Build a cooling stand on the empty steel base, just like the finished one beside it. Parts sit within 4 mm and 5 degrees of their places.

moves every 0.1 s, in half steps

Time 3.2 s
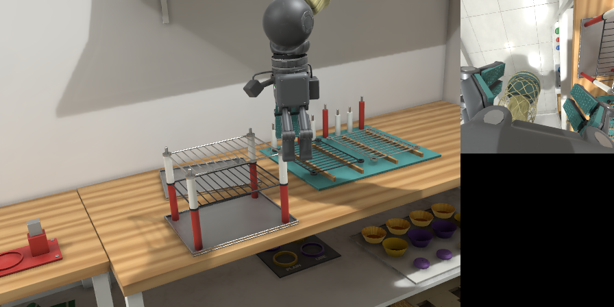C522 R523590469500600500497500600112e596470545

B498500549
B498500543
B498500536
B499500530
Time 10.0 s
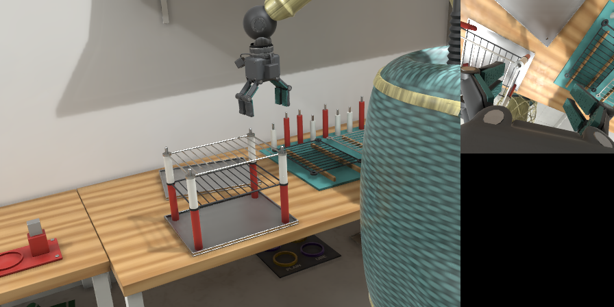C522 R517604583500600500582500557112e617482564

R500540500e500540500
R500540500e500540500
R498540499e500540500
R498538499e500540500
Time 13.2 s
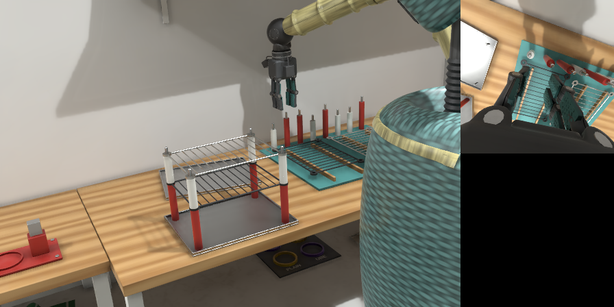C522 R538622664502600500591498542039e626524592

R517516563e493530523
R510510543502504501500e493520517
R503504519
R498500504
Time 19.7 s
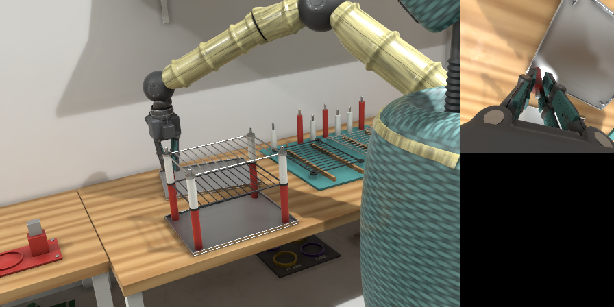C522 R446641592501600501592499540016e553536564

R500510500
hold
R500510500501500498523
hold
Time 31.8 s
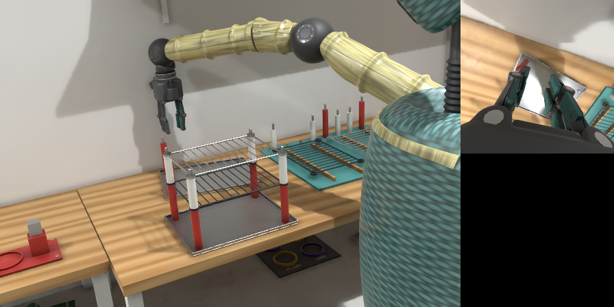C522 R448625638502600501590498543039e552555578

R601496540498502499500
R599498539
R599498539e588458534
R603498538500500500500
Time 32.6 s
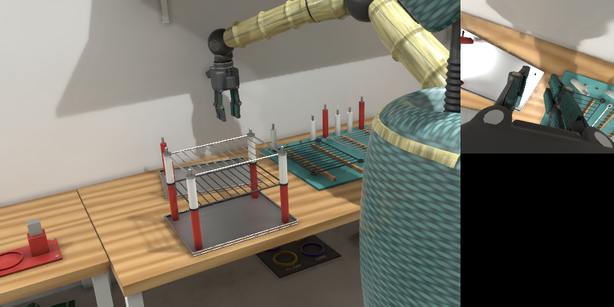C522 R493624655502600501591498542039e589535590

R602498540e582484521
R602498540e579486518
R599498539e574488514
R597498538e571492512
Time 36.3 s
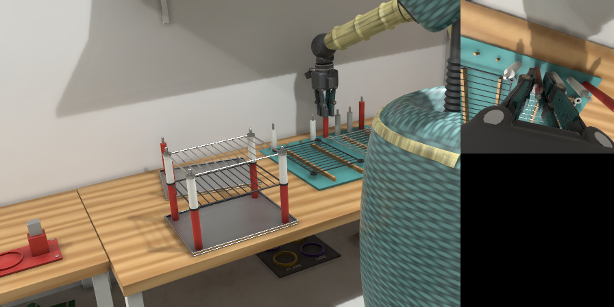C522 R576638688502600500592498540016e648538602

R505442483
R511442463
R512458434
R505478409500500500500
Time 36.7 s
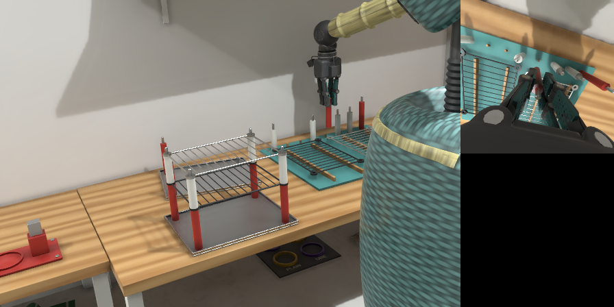C522 R578628680502600501592498540016e654531595

R480490403e523462464
R448496407e496468474
R423500418e466472484
R414502425e451476488
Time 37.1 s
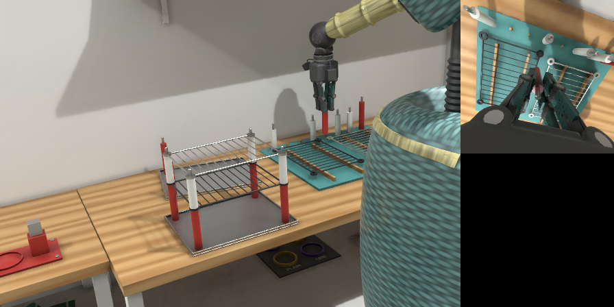C522 R568626660502600501592497540016e653523589

R415502428e446480489
R416502431e444480488
R413504429e439482490
R410502430e437482489
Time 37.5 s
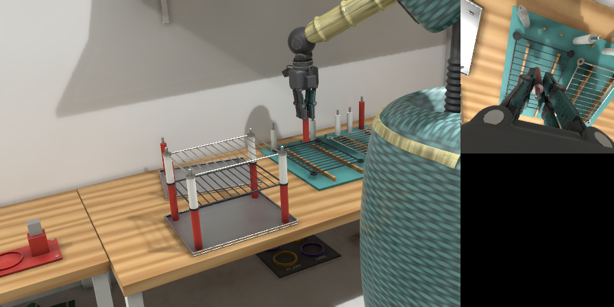C522 R550627645502600501592497540016e640518586

R413504429e436484487
R414502430e435486484
R414502432e435488484
R412502431e433490483
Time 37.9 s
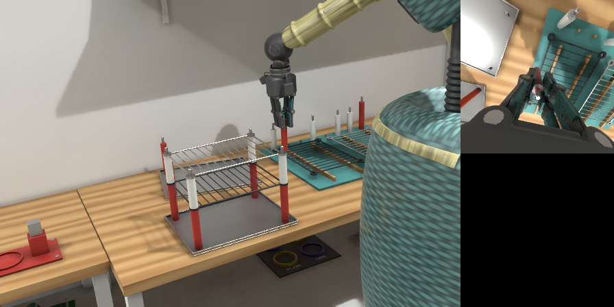C522 R531628630502600501592497540015e625515582

R414502430e432492481
R416502431e432494481
R417504433
R424508438
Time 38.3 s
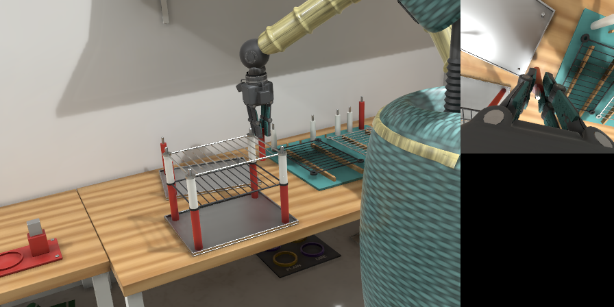C522 R512629615503600501592497540015e610513578

R447518456
R472522478
R490516492
hold
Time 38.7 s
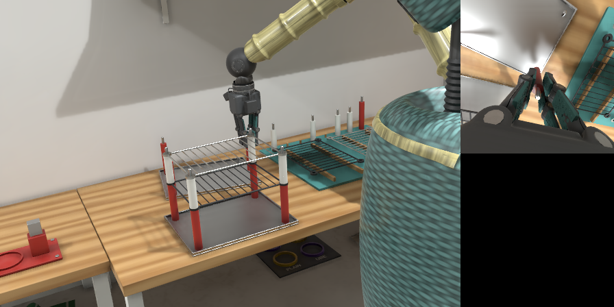C522 R504633609502600501592498540015e602514576

hold
hold
hold
hold
R502498501
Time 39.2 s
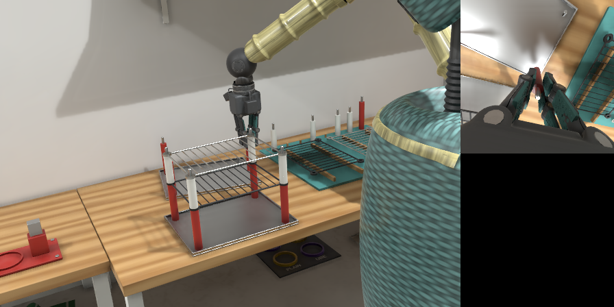C522 R504632609502600501592498540015e602514576

hold
hold
hold
R501506487
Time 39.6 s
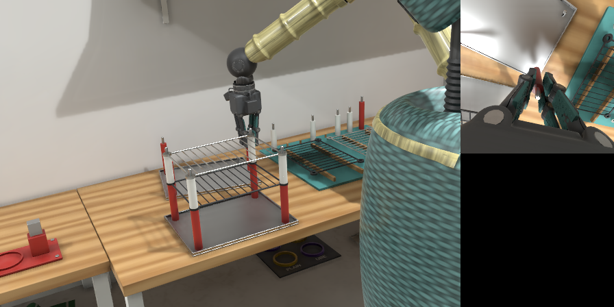C522 R505633609502600501592498540015e602514576

R501514477e500502500
R501518481e498504504
R501522492e496506505
R501522498e493506506
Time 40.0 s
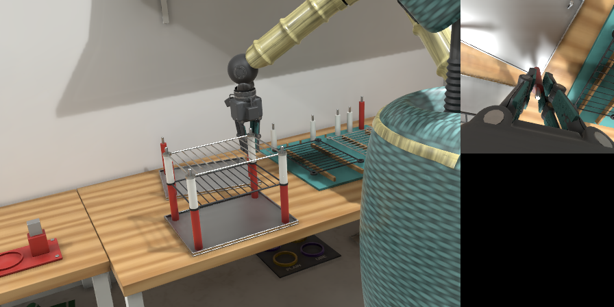C522 R505636605502600501592498540016e601514576

R500522500e491508505
R500532500
R500540500
hold
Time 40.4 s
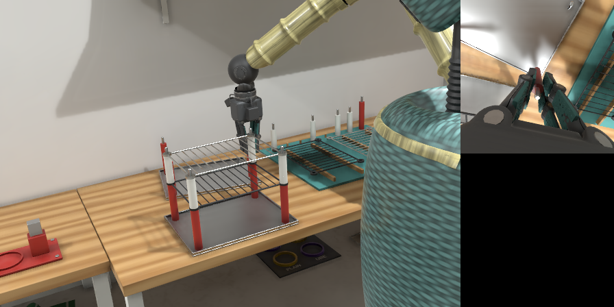C522 R505636605501600502592498540015e601514576

R502542501
hold
hold
R502498501
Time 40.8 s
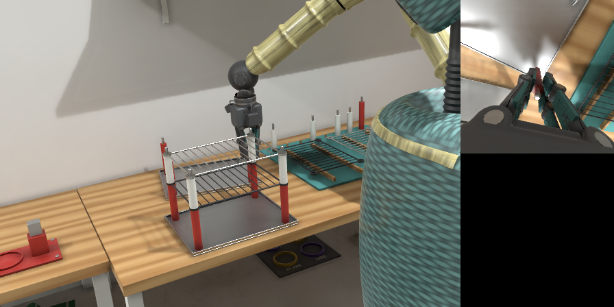C522 R504641605501600500592499540016e600516577

R503476499
R503466503
R503466508
R501472518
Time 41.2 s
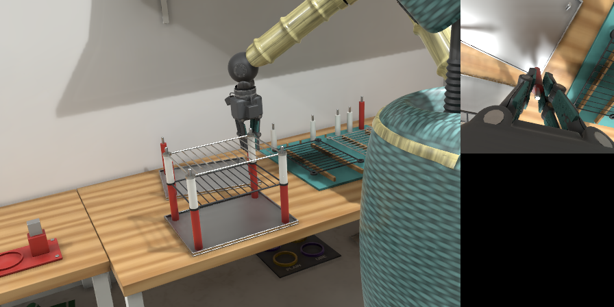C522 R505634607502600501592498540015e602514576

R496478520
hold
R498498504
hold
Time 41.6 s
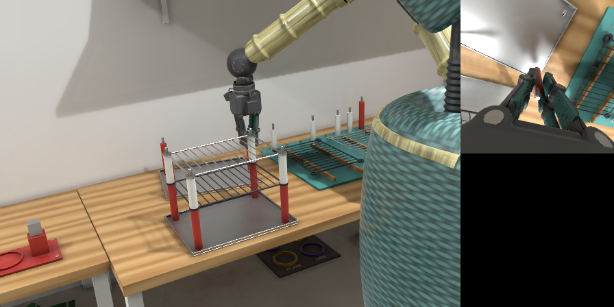C522 R505633609502600501592498540015e602514576

hold
hold
hold
R499506487
R499514476
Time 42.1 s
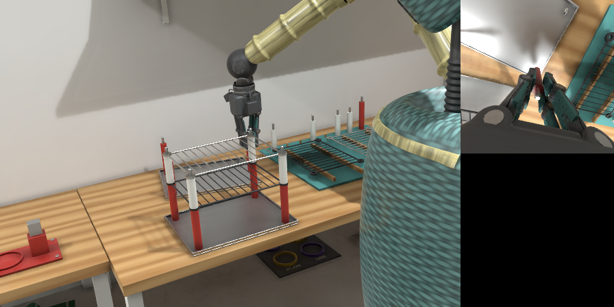C522 R504634607502600501592498540015e602514576

R500520480e497504503
R499522491e496508509
R501522498
R501522498
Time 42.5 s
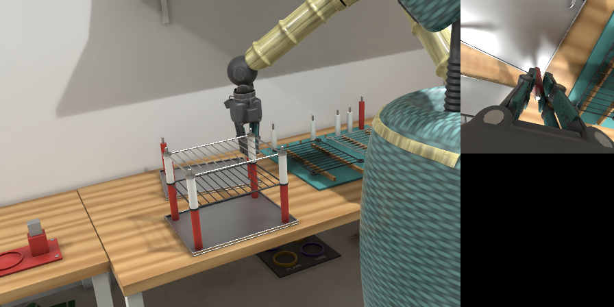C522 R504638605502600501592498540015e601514576

R501524498
R500520500
R500512500
hold
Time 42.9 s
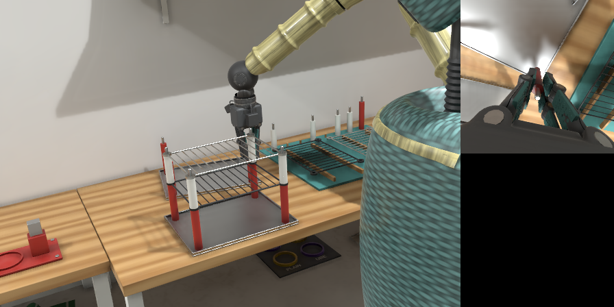C522 R504641605502600501592498540016e599516577

hold
R500506500500500500523
hold
hold
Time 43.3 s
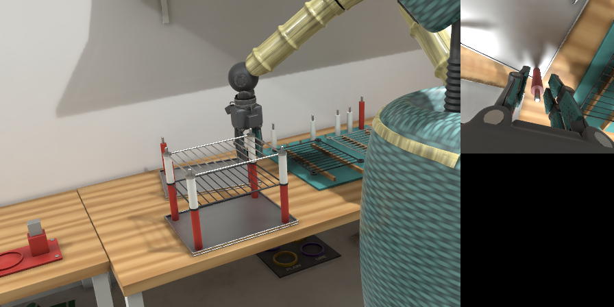C522 R505642605502600501592498540039e599516577

hold
hold
R500498500
hold
hold
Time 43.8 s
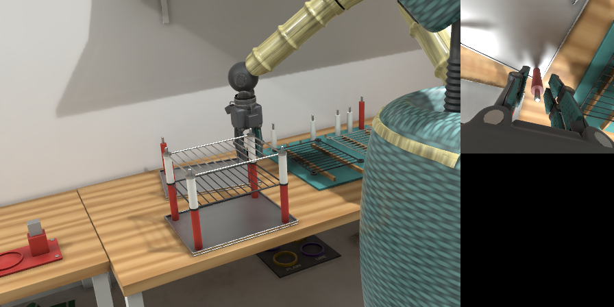C522 R504642605502600501592498540039e599516577

hold
R500480500
R502458501
R508432506e532482491
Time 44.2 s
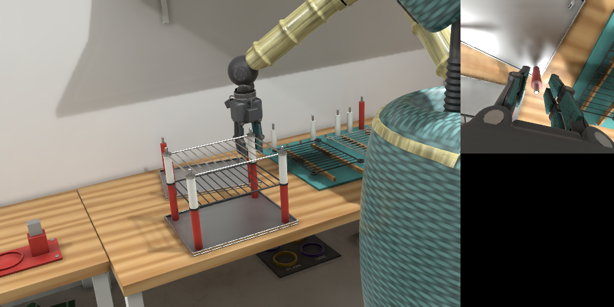C522 R505636605502600501592498540039e601514576

R521422517
R544438540
R566466560
R575486570e569508527
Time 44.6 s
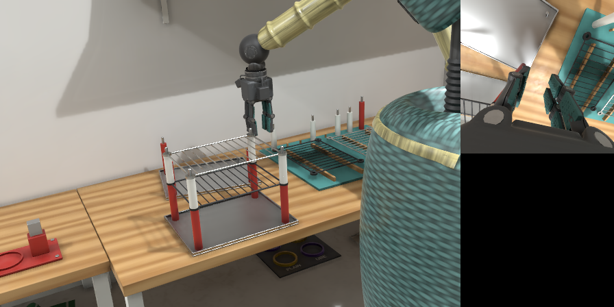C522 R516624615501600501592498540039e613511576

R578498573
R579500572
R579500570e562514522
R577498569500500500500e564518522
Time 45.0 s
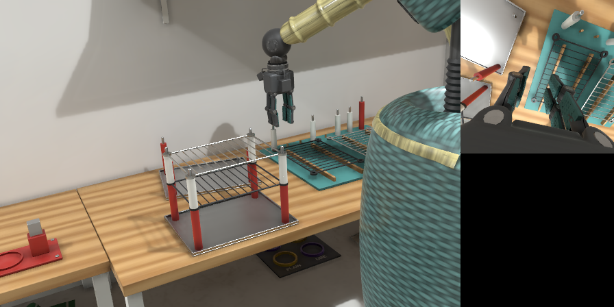C522 R533624631501600500592499540039e628514582

R579500572e561518521
R576500573e557518519
R577498571e554520516
R577498569e552520515
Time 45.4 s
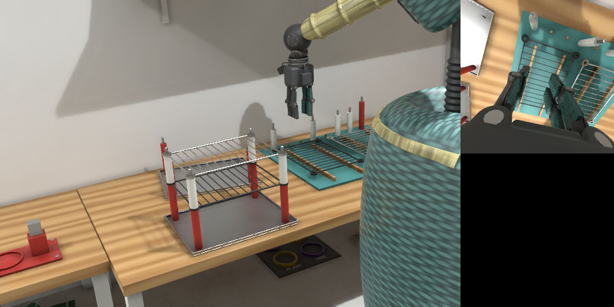C522 R550624647501600500592499540039e641518586

R579500572e552522515
R577500571e548522515
R577500571e546524515
R577498571
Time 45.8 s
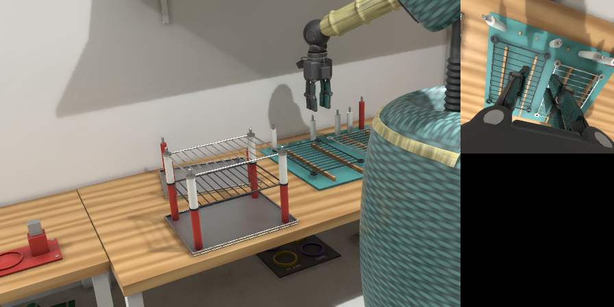C522 R567624663501600500592499540039e652523590

R579500572500500500500
R579500572
R577498569e538530513
R577498569e535532515
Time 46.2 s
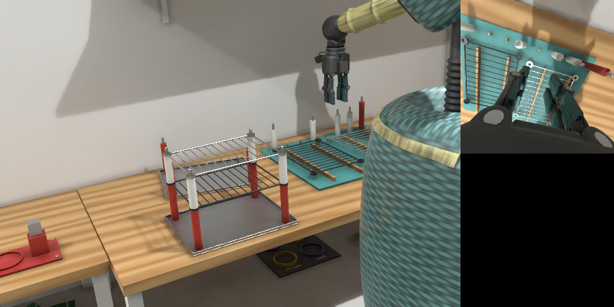C522 R585624678500600499592500540039e661529593

R577498571e529530514
R575498570502500501500e524530514
R575500570e522532516
R574500567e515530517
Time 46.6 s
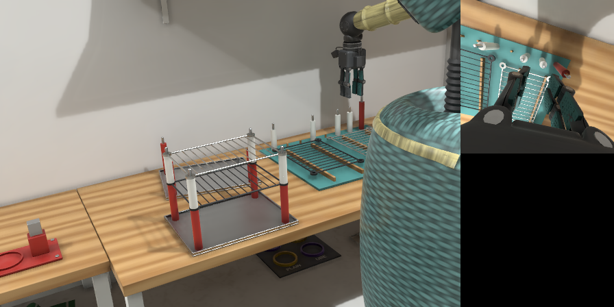C522 R602624694500600500592501540039e667537596

R568498561e510528517
R552500547
R535498532
R516498513
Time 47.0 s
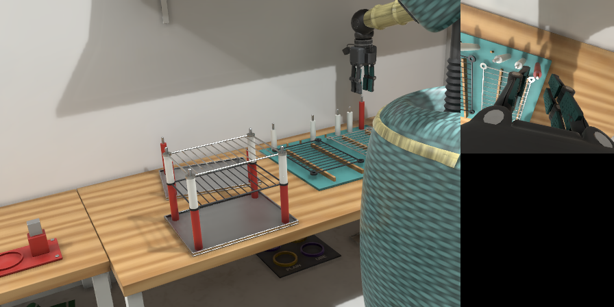C522 R612624703500600500592500540039e668542599

hold
hold
R498498499
hold
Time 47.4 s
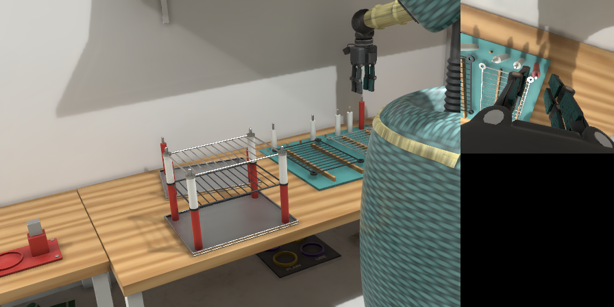C522 R613624703500600500592500540039e668542599

R498508499
R496528498
R496546498
R497558501
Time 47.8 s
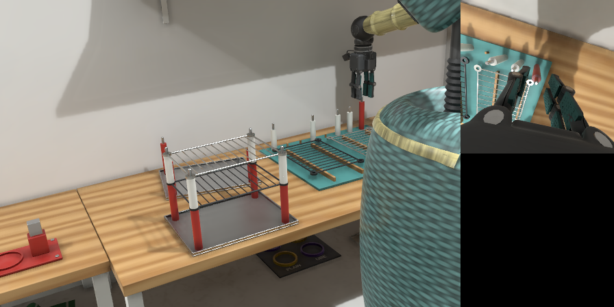C522 R612631704500600500592500540039e668544600

R497556501e501524513
R496544498
R499524497
R499508497
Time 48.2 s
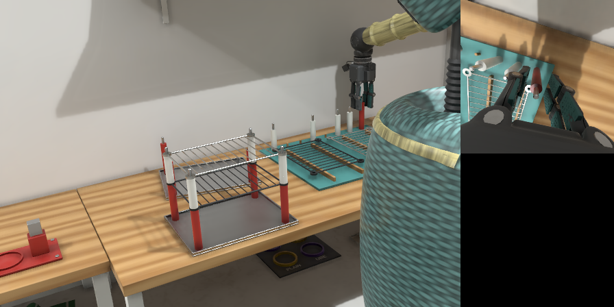C522 R612640704500600500592500540039e668547602

hold
hold
R500498500500500500461
hold
R499498497
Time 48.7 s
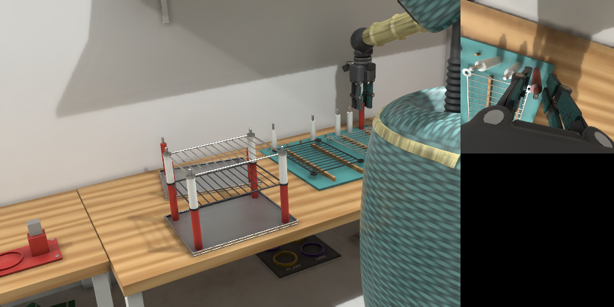C522 R612640704500600500592500540020e668547602

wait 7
R499498497
hold
hold
R499478497
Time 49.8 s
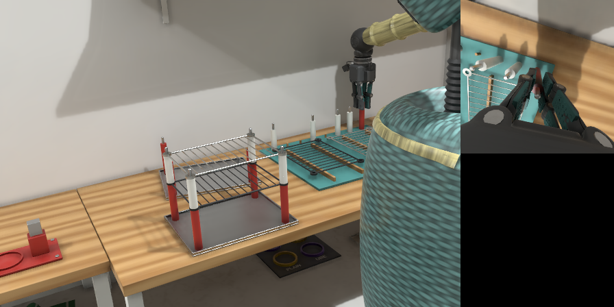C522 R612640703500600500592500540016e668547602

R500458496
R504442484
R509442469
R516456442e550470462
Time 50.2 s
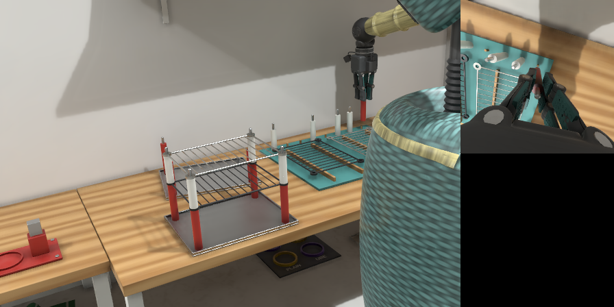C522 R613629700500600500592500540016e670542598

R515476417e567470454
R485490411e542468461
R444494421e504468476
R416500437e472472490
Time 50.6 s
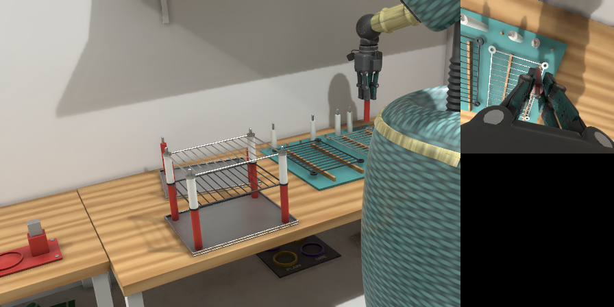C522 R610626683500600501592500540016e679535590

R403502447e454476501
R404502449e448480505
R404502454e446480504
R407504459e444482505
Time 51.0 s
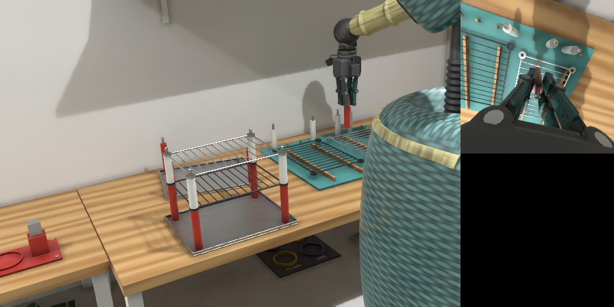C522 R589627672501600500592499540016e668529590

R398504460e437484506
R396502459e432486507
R399500462e430488506
R402502466e429490505
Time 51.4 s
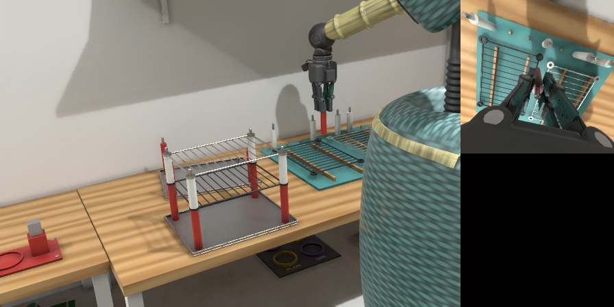C522 R567628664501600500592499540016e653526591

R398502469e424494505
R396504470e422496505
R397502470e420500504
R399502473e420502504
